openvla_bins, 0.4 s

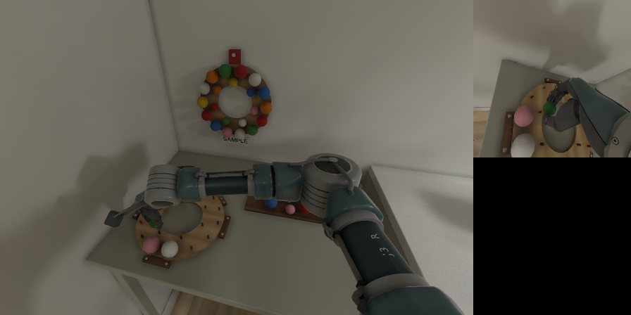R -234 180 576, 0 81 59, -73 -40 55, 26, tips 15 25 124, 23 66 125, 6 66 125, -10 42 60, -21 40 55. Base. Head -7 36. Camera 557, 0 -81 -58

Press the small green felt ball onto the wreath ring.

130 140 138 128 128 128 25 129 138 125 128 123 127 128 123 126 128 128 126 128 128 127 128 128 128 128 128
